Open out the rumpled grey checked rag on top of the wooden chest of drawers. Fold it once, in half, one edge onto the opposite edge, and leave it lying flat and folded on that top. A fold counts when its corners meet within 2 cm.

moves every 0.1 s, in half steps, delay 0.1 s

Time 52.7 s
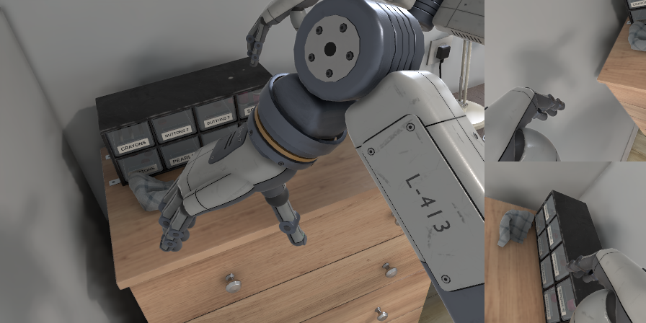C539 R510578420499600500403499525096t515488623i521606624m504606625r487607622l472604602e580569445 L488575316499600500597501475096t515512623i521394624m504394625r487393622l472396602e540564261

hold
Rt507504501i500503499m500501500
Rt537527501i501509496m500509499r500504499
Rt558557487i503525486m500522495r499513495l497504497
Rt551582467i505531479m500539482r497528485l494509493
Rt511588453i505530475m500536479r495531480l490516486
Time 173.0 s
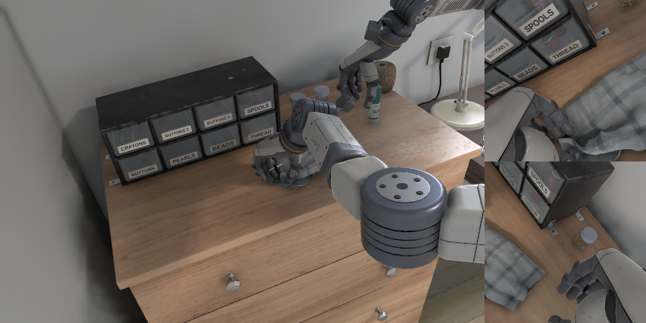C539 R549613434503598481431516570027t515526624i521568625m504567625r488568622l472570609e626571456 L505636405500600499561499421016t515466623i521436624m504434624r487438621l472436609e531579319

hold
Ll500501500
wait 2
L500500500499500499500t500502500i500498500m500499500r500499501l500499500
L501500499495500494500t500503501r500496500l500496500
L501498499488500490500t500511501i500491501m499491500r500490500l500487500
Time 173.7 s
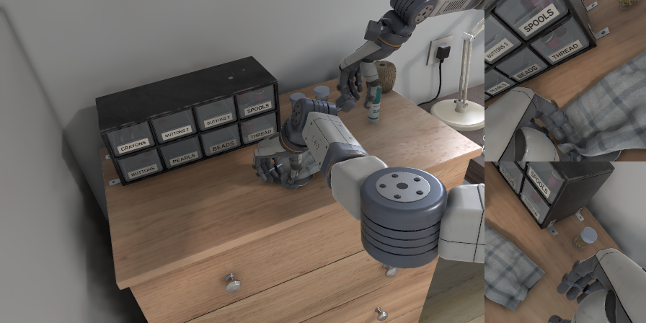C539 R549613434503598481431516570027t515526624i521568625m504567625r488568622l472570609e626571456 L505636405501600499561498421020t515469624i521435625m504434625r487439621l472437609e531579320

L500494500482500487500t500505500i500497500m499497500r500493500l500493500
L499494501479500484500t500510500i500491500m500490500r500489500l500489500
L497494503478500482500m500492500r500492500
L498494504479500484500m500495500
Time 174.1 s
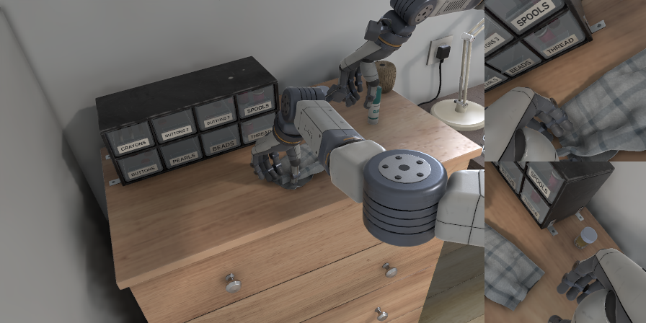C539 R549613434503598481431516570027t515526624i521568625m504567625r488568622l472570609e626571456 L505635404510599487560483422033t515477624i521429625m504428625r487429622l472427609e533578327

L497494506481500485500m500497500
L496496504485500490500
L497498503493500496500m500500501
Lm500501500
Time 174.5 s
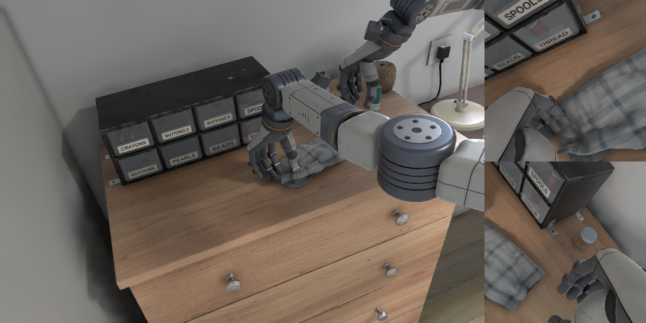C539 R549613434503598481431516570027t515526624i521568625m504567625r488568622l472570609e626571456 L505634405521594473557466425044t515483624i521424625m504422625r487423622l472421609e542576341

L499500499499500499500m500501500
hold
hold
hold
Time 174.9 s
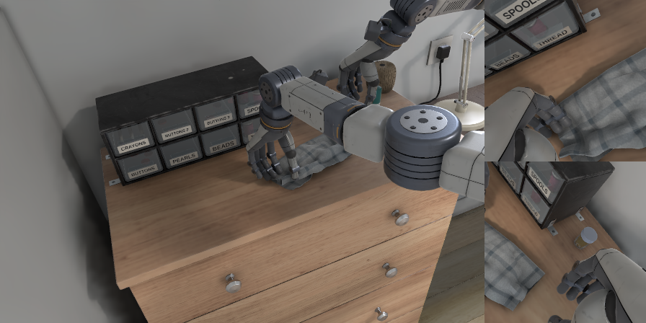C539 R549613434503598481431516570027t515526624i521568625m504567625r488568622l472570609e626571456 L505634404522593472556464426044t515483624i521424625m504423625r487423622l472421609e544576344

L500490500501500501500
L499480501503500503500t500495500i500504500m500505500r500505500l501504500
L497472503507498507500
L497470506511498512500t500495500i500504500m500505500r500505500l500504500
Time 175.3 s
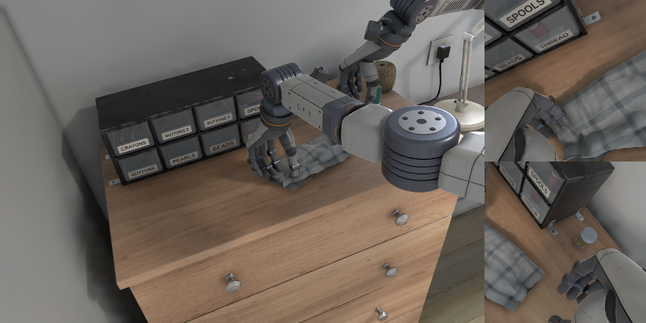C539 R549613434503598481431516570027t515526624i521568625m504567625r488568622l472570609e626571456 L505632405521594473557465425043t515482624i521424625m504424625r487424622l472422609e542575342

L495476513517496515500t500496500i500504500m500505500r500505500l500504500
L497486520521496516500t500496500i500504500m500505500r500504500l500504500
L498494518517496512500t500496500i500504500m500503500l500504500
L498498513511498506500t500498499i501500500m500501500
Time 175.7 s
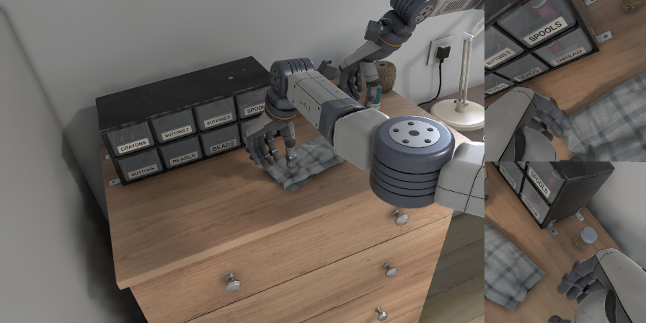C539 R549613434503598481431516570027t515526624i521568625m504567625r488568622l472570609e626571456 L504627408511598484562481424031t515476624i521430625m504431625r487431622l472428609e537573333

L498500507506498503500t500493499i500502500m500501500
Lt500499500i500500501
Lt500495500i500503500
Lt500503500i500501500
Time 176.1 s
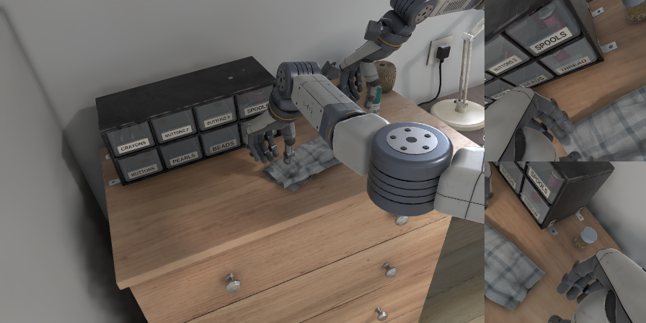C539 R549613434503598481431516570027t515526624i521568625m504567625r488568622l472570609e626571456 L503627410509599489563486424024t515471624i521432625m504433625r487432622l472430609e536574332

L499500499t500502500m500499500
R496502498501502501500 L495496491501500501500
R492506494504504502500 L489492480503498500500
R482516487507504504500 L481482463506498500500
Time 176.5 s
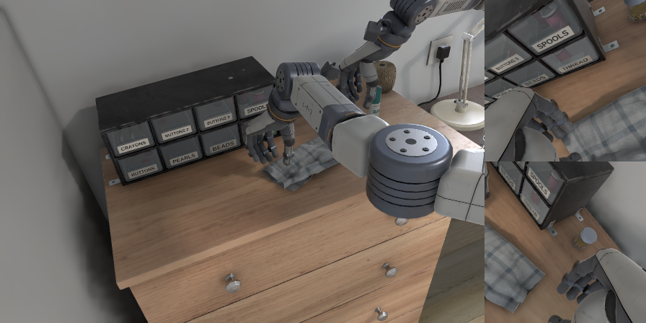C539 R549613434502598482432515571027t515526624i521568625m504567625r488568622l472570609e626571456 L503626409508599490563487424025t515473624i521433625m504432625r487432622l472430609e535574331

R475526482510506507500 L473476448506496500500
R469538479513510507500 L469476441507496502500e477486429
R468548478514512506500 L472480444508498503500
R468552478517510503500 L477488455508498503500
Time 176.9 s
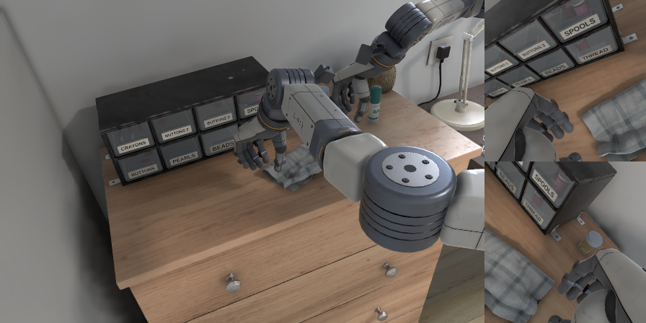C539 R543620430497599490435506576027t515526624i521568625m504567625r488568622l472570609e618572457 L497622398507600495565492425025t515473624i521433625m504432625r487432622l472430609e530572319

R472550482516508499500 L485496470506500503500
R482546490513504496500 L492500480503500503500
R490542495509502497500 L495500489503500503500
R494534497506502497500 L497500494
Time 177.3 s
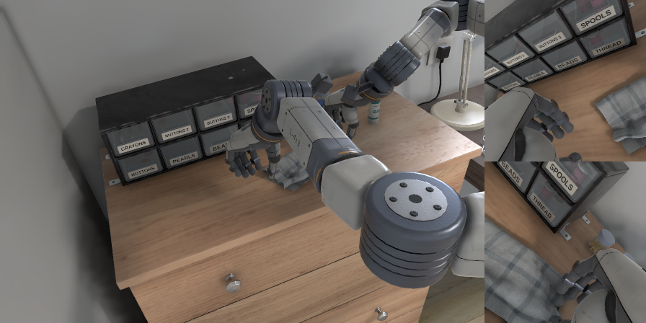C539 R538631427498600500439499579027t515526624i521568625m504567625r488568622l472570609e605576455 L494620392505600500566497425025t515473624i521433625m504432625r487432622l472430609e528572309

R497528500 L499500496501500501500
R499518501
R500512500
hold
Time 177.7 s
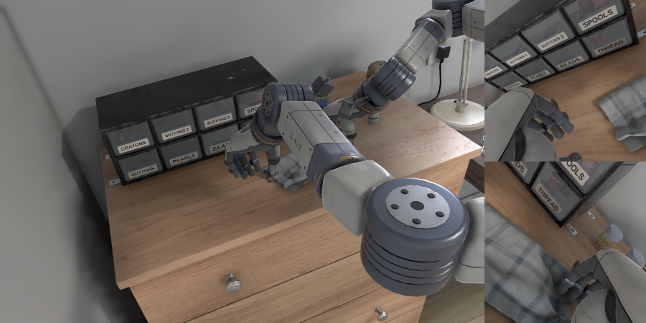C539 R537636427499600502439498580027t515526624i521568625m504567625r488568622l472570609e602579454 L494620391503600501566498425025t515473624i521433625m504432625r487432622l472430609e528572307

hold
Rt500501500
hold
hold
R500502500
R500504500
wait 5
Rt501499500i500501500m500502500r500502500l500502500
R500506503t501497500i500502500l500503500
R498506504l500502500
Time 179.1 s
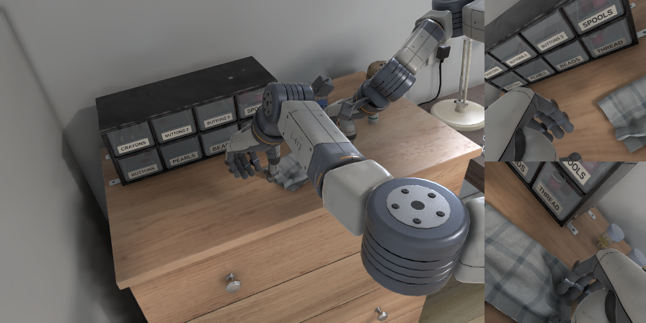C539 R537636427499600501439498580027t515526624i521568625m504568625r488569622l472571609e601579454 L494620391504600501566498425025t515473624i521433625m504432625r487432622l472430609e528572308

R497506506t501494500i500504500m500504500r500504500l500504500
Rt501496500i500502500m500502500r500502500l500501500
R497506506t501492500i500505500m500507500r500505500l500505500
Rt501494501i500502500m500504501r500502500l500502500
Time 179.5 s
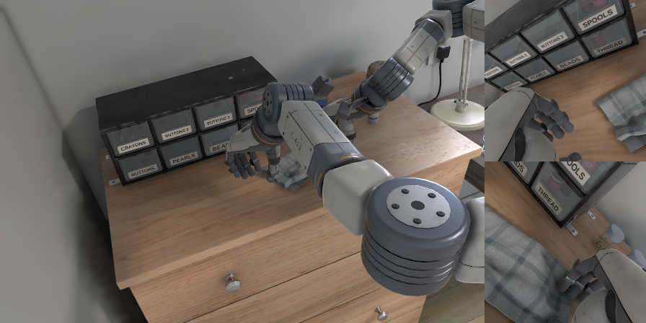C539 R537636428499600501439498580034t515522624i521571625m504571625r488572622l472574609e602579455 L494620391504600501566498425025t515473624i521433625m504432625r487432622l472430609e528572308

R496504504t501490500i500506500m500509500r500505499l500506500
R496506504t501493501i500502500m500506500r500502499l500502500
R498506504t501488500i500506500m500510500r500506500l500506500
R498506504t501492500i500503500m500506500r500503500l500502500
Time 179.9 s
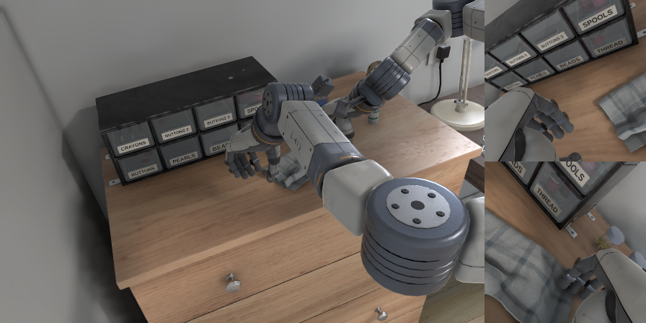C539 R536636429499600501439498580047t515516624i521576625m504579625r488576621l472579609e602579455 L494620391504600501566498425025t515473624i521433625m504432625r487432622l472430609e528572308

R497506503t501488500i500506500m500508500r500506500l501506500
R497506503t501491500i500503500m500504500r500503500l501503500
R497506503t501488500i500506500m500506500r500506500l501503500
R498506504t501491500i500503500m500504500r500503500l500503500
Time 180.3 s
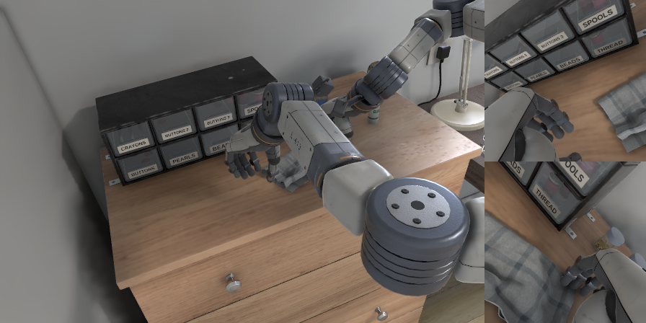C539 R535636430499600501439498580060t515509624i521581625m504585625r488582622l473584609e602579455 L494620391504600501566498425025t515473624i521433625m504432625r487432622l472430609e528572308

R498506504t501488499i500507500m500508500r500505500l500506500
R498504504m500502500r500504500
R498504504t501492499i500507500r500506500
R497504503t500496500i500503500r500504500l500503499
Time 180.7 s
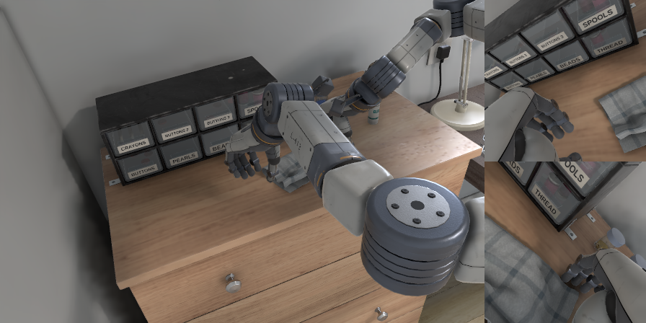C539 R535637431499600501439499580077t516497623i521588625m504592625r488588622l473590609e602579455 L494620391504600501566498425025t515473624i521433625m504432625r487432622l472430609e528572308

R497504503t500499500
Rt500501500
R500506500t500504501
Rt500505501
Rt500507501
Rt500508501
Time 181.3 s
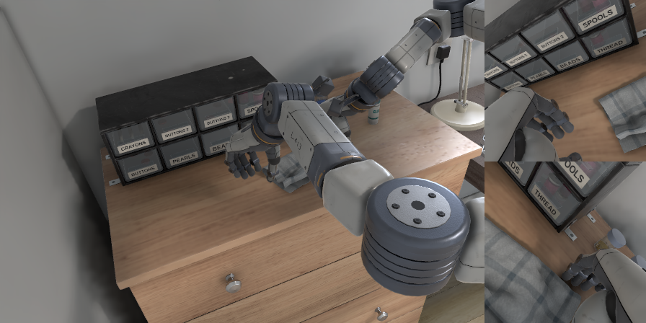C539 R534637431499600501439499580080t515496624i521590625m504591625r488591622l472593608e602579455 L494620391504600501566498425025t515473624i521433625m504432625r487432622l472430609e528572308

Rt500509501
Rt500510501 L501502504503502500500
Rt500511501 L505502506507506499500
R500506503503500500500t500511501 L512504513513514499500
Rt500511501 L519506520519522496500
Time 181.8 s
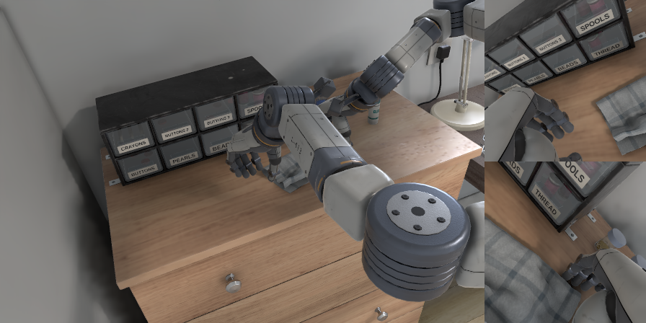C539 R534637431499600501439499579076t515500624i521590625m504591625r488591622l472593608e602579455 L495621392504600504563501423025t515473624i521433625m504432625r487432622l472430609e528573307

R500506503t501510501 L525510526520526495500
L525514529520526495500
Rt501509500 L523520528519524496500
L522522526516522496500
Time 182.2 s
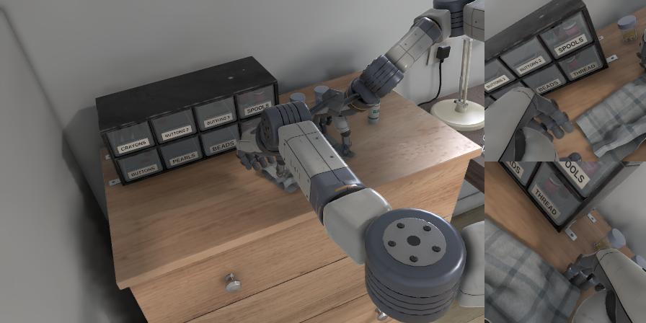C539 R534637431500600501439499579072t515503625i521590625m504591625r488591622l472593608e602579455 L500623398509598517548511413025t515473624i521433625m504432625r487432622l472430609e528579305

L518524522510518496500
L515524519507516496500
Rt501504500 L511522514506512497500
L507514510504506499500
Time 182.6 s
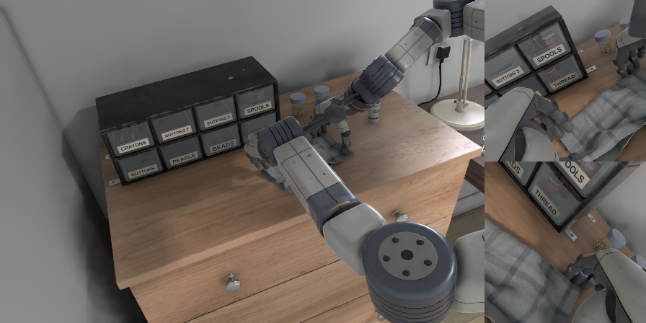C539 R534637431500600501439499579069t515506624i521590625m504591625r488591622l472593608e602579455 L504628403514596523536517408025t515473624i521433625m504432625r487432622l472430609e529586307

Rt501503501 L504508504503502500500
hold
Rt502502501
hold
Rt502501500
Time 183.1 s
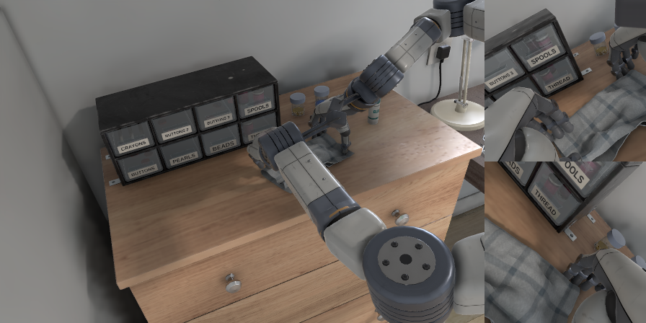C539 R534636431499600501439499579070t515506625i521590625m504591625r488591622l472593608e602579455 L505629403515596524535518408025t515473624i521433625m504432625r487432622l472430609e530588307

L497502500499502499500
Rt502501500 L496506498
Rt502500500 L499508499
L499510499
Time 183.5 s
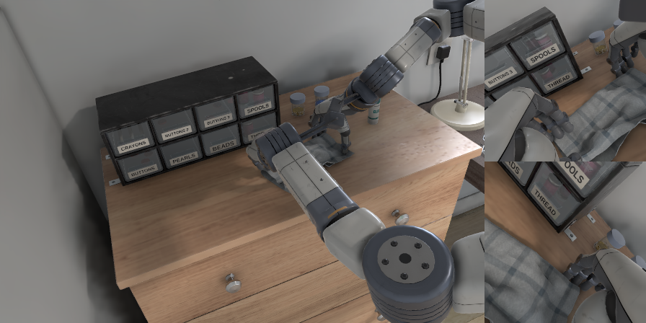C539 R534636431499600501439499579070t515505625i521590625m504591625r488591622l472593608e602579455 L505630403516596524534517408025t515473624i521433625m504432625r487432622l472430609e530588308

L496512501
Rt502500500 L494510505
Rt502499500 L496508507
L497506508
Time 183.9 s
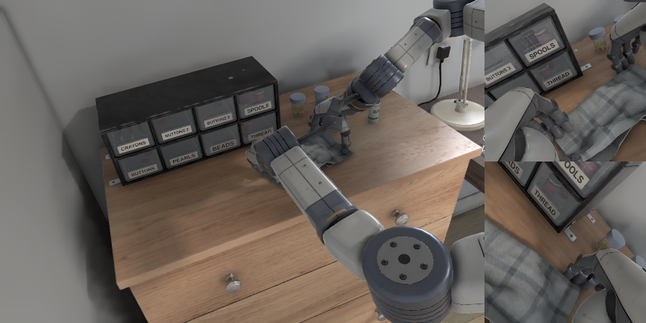C539 R534636431499600501439499579071t515505624i521590625m504591625r488591622l472593608e602579455 L504632404516596524534517408025t515473624i521433625m504432625r487432622l472430609e530589308

L497504506e498494507
hold
Rt501499500
hold
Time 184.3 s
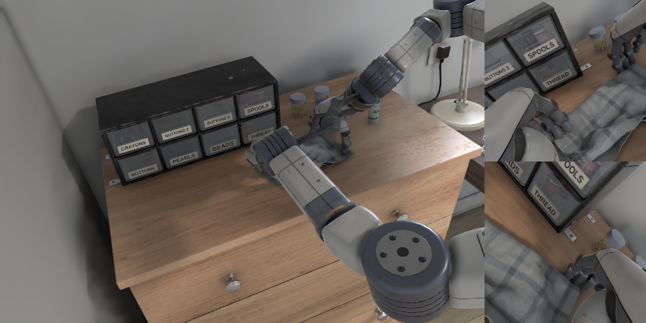C539 R534636431499600501439499579071t515504624i521590625m504591625r488591622l472593608e602579455 L504633404516596524534517408025t515473624i521433625m504432625r487432622l472430609e530589310

Rt501501500i500498500m500499500r500499500l500498501
R501504499t500513500i500488500m500488500r500488500l500485501 L500498500
R501498499i500488500 L500494500
R500486500t500513500i500488500m500488500r500488500l500488500 L499488499
R499472501t500510500i500488500m500488500r500488500l500490500 L500482497
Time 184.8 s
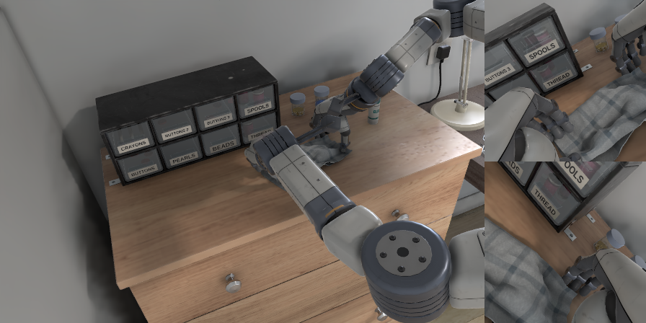C539 R534636431500600501439499579051t515514624i521579625m504580625r488580622l473578609e602579455 L504632404516596524534517408025t515473624i521433625m504432625r487432622l472430609e530589309

R499466496t500509500i500489500m500488500r500489500l500495500 L497476491500498500500
R497470491t500508500i500495500m500495500r500495500l500495500 L492472486499498501500
R492478483499500501500t500503500i500497500m500496500r500496500l500498500 L482474478497498500500
R485486473498502504500t500503500 L474480472496496501500
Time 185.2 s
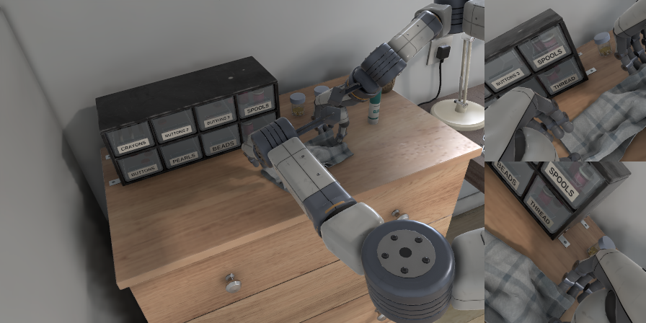C539 R534629430499600502439498580030t515524624i521569625m504569625r488570622l472571609e602577455 L502627402515596523535517408025t515473624i521433625m504432625r487432622l472430609e529586308

R480494464498504504500t500504499i500496499r500493500l500494500 L467486471496496501500
R479496460498504504500t501514497i500491498m500496499r500494500l500494500 L464488471497496500500
R477500461499504501500t500504499i500497499m500499499 L464492471496496498500
R477506464500504500500t500497501i500503501m500501500r500504500l500503500e454500480 L467494474496496498500
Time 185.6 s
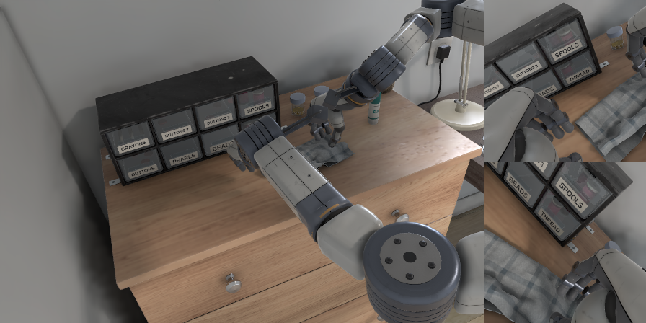C539 R529628422496600500442497581017t515532623i521563624m504566625r488563622l472566609e594578452 L495623396514597521538514409025t515473624i521433625m504432625r487432622l472430609e529584305

R480514470m500502501l500505500 L475498479
R482520478501502499500 L481498485497498500500
R489526488502502496500 L489500491
R496526496
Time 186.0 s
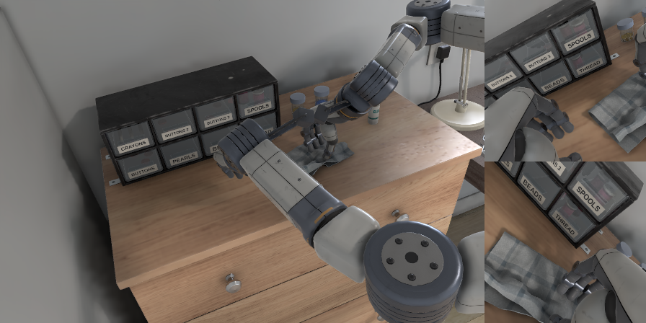C539 R525631416497600501443497582026t515527624i521567625m504568625r488568622l472570609e586579448 L490623391514597519540512409025t515473624i521433625m504432625r487432622l472430609e528583304

R499522499
R500522500501500499500
R500518500
R500512500
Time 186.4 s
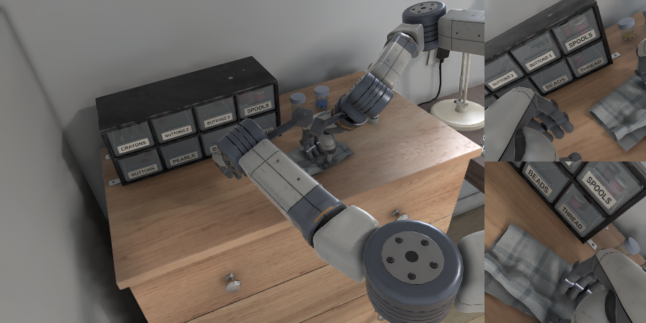C539 R525636416499600502444498583026t515526624i521567626m504568625r488568622l472570609e584581447 L490623391514597519540512409025t515473624i521433625m504432625r487432622l472430609e528583305

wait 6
R500506500
R500504500t501499501
hold
Rt502499501
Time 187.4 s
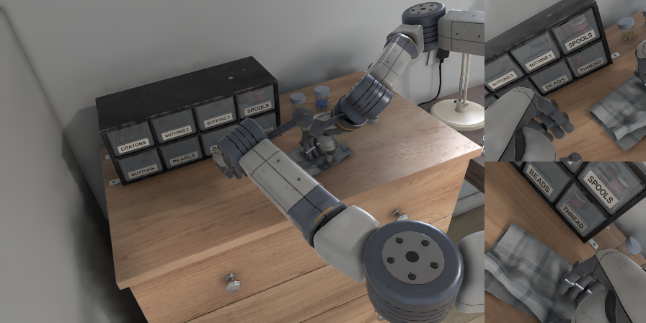C539 R525636416499600502444498583026t514527624i521567626m504568625r488568622l472570609e584581447 L490623391514597519540512409025t515473624i521433625m504432625r487432622l472430609e528583305

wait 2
Rt502496500i500502500m500502500r500502500l500503500
R500504503t502495500
R497506506t502492500i500505500m500504500r500504500l500504500
R497504506t502492500
R497504506t502491500i500505500m500505500r500505500l500505500
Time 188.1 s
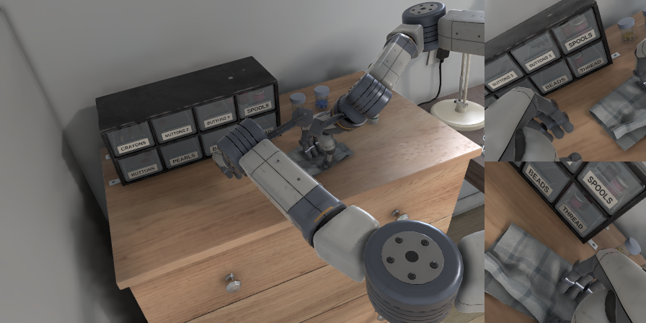C539 R525636416499600502444498583030t515525624i521569626m504569625r488570622l472572609e584581447 L490623391514597519540512409025t515473624i521433625m504432625r487432622l472430609e528583305

R497506506t502492500
R497504506t502490500i500505500m500505500r500505500l500505500
R497504506
R497506506t501491500i500505500m500505500r500505500l500504500
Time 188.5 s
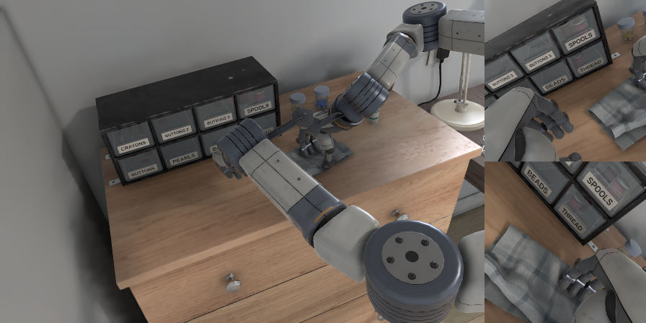C539 R524636418499600502444498582043t516517624i521575626m504575625r488575622l472578609e584581447 L490623391514597519540512409025t515473624i521433625m504432625r487432622l472430609e528583305

R497506506t501493500
R498506504t501492500i500505500m500505500r500505500l501505500
R498504504
R497506506t500491500i500505500m500505500r500505500l500505500
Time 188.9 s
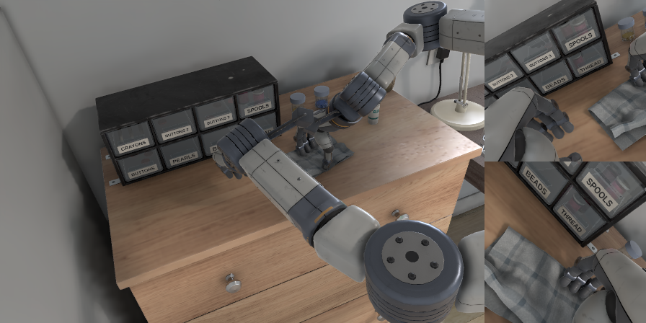C539 R523636419499600502444498583055t516510624i521580626m504580625r487581622l472582610e585581447 L490623391514597519540512409025t515473624i521433625m504432625r487432622l472430609e528583305

R497506506
R498506504t500492500i500505500m500505500r500505500l500502500
R498506504l500503499
R498506504
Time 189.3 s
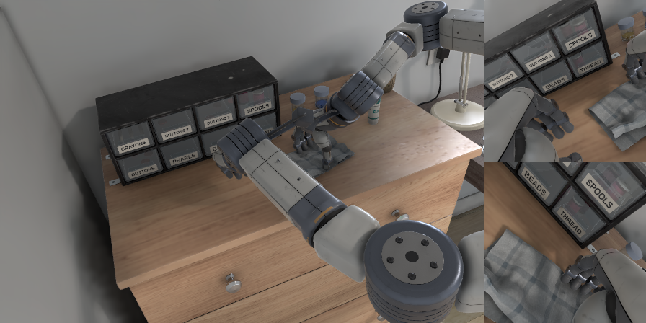C539 R522636420499600502444498583066t516504624i521585626m504585625r487586622l472588610e585581447 L490623391514597519540512409025t515473624i521433625m504432625r487432622l472430609e528583305

Rt500498500
R501504501t500501500m500499500r500495500l500496500
Rt500508501i500497500m500498500r500494500l500494501
Rt500513501i500495500m500497500
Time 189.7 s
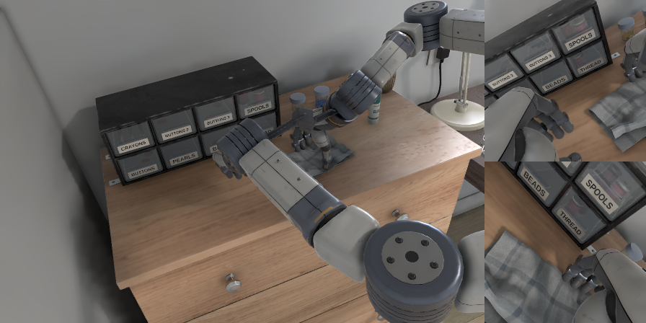C539 R522636420499600501444498583071t516501624i521587626m504587625r487587622l472589609e585581447 L490623391514597519540512409025t515473624i521433625m504432625r487432622l472430609e528583305

Rt500514501i500494500m500497500
Rt500512500r500498500l500498500
R500506503i500497500m500497500r500497500l500497500
Rt500505500m500497500r500495500l500496500
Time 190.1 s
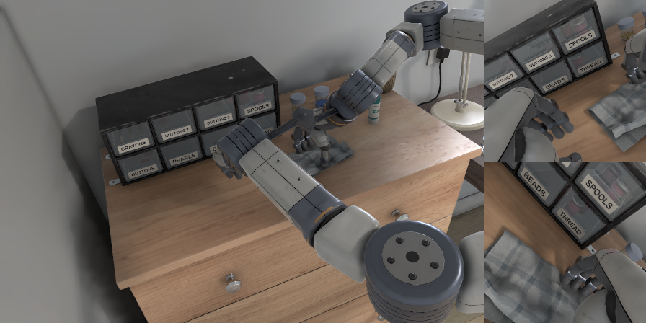C539 R522636420499600501443498582058t515510625i521582626m504584625r487582622l472584610e585581447 L490623391514597519540512409025t515473624i521433625m504432625r487432622l472430609e528583305

Rt500503500i500498500m500496500r500495500l500495500
Rr500495500l500496500
R500502503t500510499i500495499m500496499l500497500 L497500500
R501496501t501519497i500490499m500494499l500498500 L494500497
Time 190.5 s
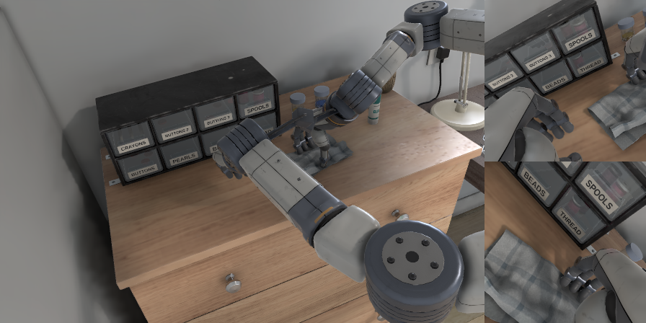C539 R522636420499600501443498582053t515512625i521579626m504580625r488576622l472578610e585581447 L490623391514597519540512409025t515473624i521433625m504432625r487432622l472430609e528583305

R501486501t502525495i500487498m500492499r500498500l500497500 L492500494
R500472500t502521495i500487498m500491499r500495500l500495500 L486500488501500499500
R497468497t501515496i500489498m500491499r500493500l501493500 L482502484
R495476491t500509498i499492499m500491499r500492500l501492500 L477502481
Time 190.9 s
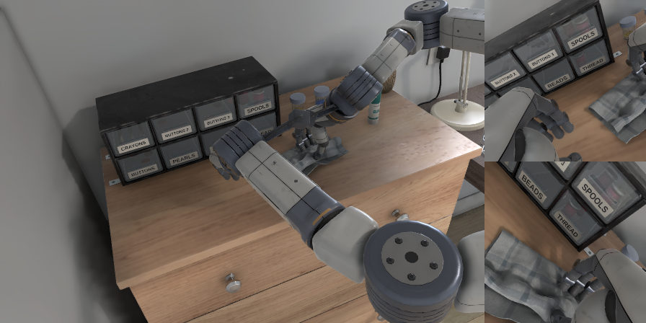C539 R522633420499600502443498582019t517535621i521566624m504571624r488573622l472574610e585580448 L488623390514597519540512409025t515473624i521433625m504432625r487432622l472430609e528583304

R489484483499498501500t500506499i499494499m500493499r500493500l500493500 L474502481
R482490475i500496500m500495500r500494500l500494500 L478500482
R480494473499498501500t500499501m500497500r500494500l500495500 L482500487
R478496471t499495503i500500501m500498501l500495500 L482500487
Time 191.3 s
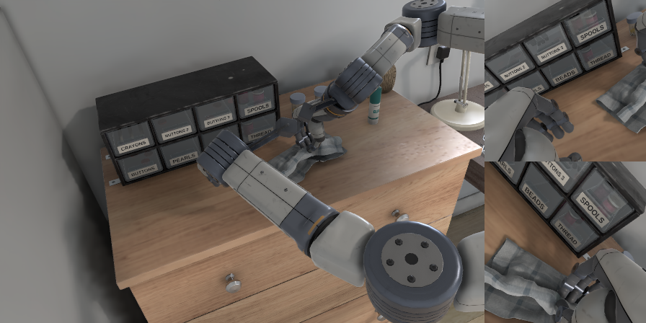C539 R520629417498600501443498582001t517544619i520558623m504562623r488564622l472566610e582579446 L483623386515597519540512409025t515473624i521433625m504432625r487432622l472430609e528583305

R479500475t499493503r500496500l500496500 L485500490
R481506480t499493503i500502501r500497500l500497500 L486500491
R482514487501500499500t499494502m500499501r500497500l500497500 L490500493
R485520492t499488502i501509501m500507501r500507499l501507500 L493500496
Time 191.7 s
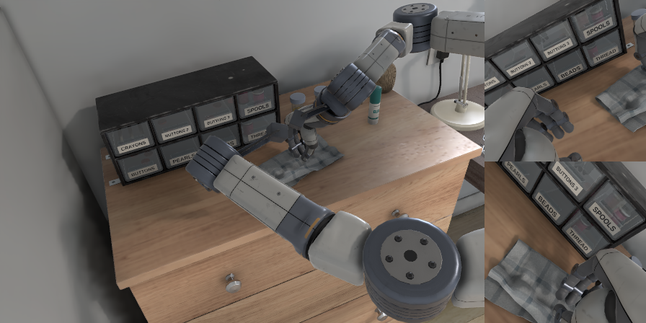C539 R516629412498600501442498582006t516539622i520558624m504560624r488559622l472561610e577580442 L480623383515597519540512409025t515473624i521433625m504432625r487432622l472430609e529583306

R490520498i500508501r500507499l500507500
R496512501t500493501i500506501r500508500l501507500
Rr500505500l500505499
hold
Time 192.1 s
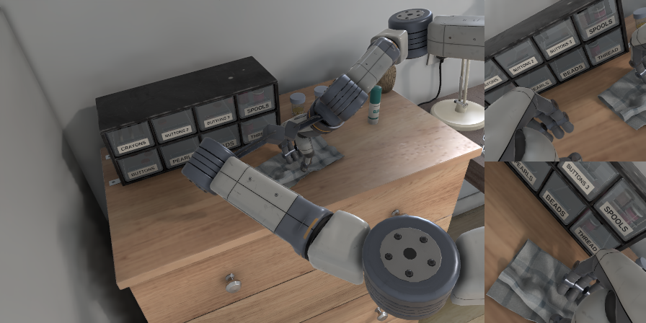C539 R513633411499600502442498582025t515527624i521567625m504567625r487565621l473566610e575581440 L479623383515597519540512409025t515473624i521433625m504432625r487432622l472430609e529583306

R499498499r500502500 L499500499
R493494498500502500500l500501500 L496500498
R489490497500504500500 L494500497500498500500
R482490495500504500500 L490500495
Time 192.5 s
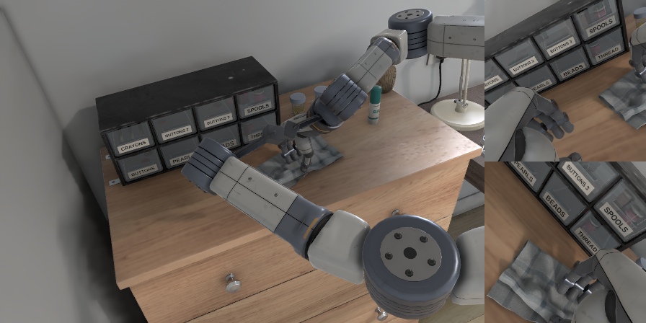C539 R512632411499600502443498582026t515526624i521567625m504567625r487568621l473569609e574581440 L479623382515597519540512409025t515473624i521433625m504432625r487432622l472430609e529583307

R478494494500504500500 L490500495500498500500
R478504494500506500500 L493498498500498500500
R480510494 L494498497
R486514500 L494500497
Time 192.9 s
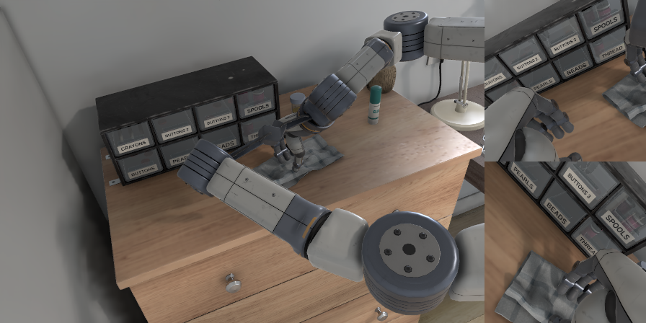C539 R508631410499600502446498584026t515526624i521567625m504567625r487568621l473570609e571581436 L477623382515597519541512410025t515473624i521433625m504432625r487432622l472430609e529582307

R493514504 L496500498500498500500
R497516503 L496500498
R500516500
R501512499 L497500497
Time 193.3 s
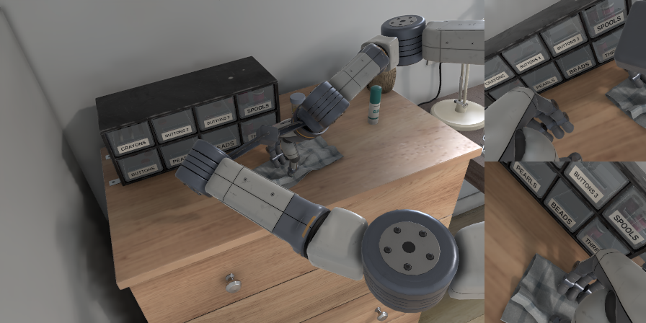C539 R506634410499600502446498584026t515526624i521567625m504567625r487568621l473570609e570582435 L476623381514597520542512410025t515473624i521433625m504432625r487432622l472430609e529582308

R501508499
hold
hold
hold
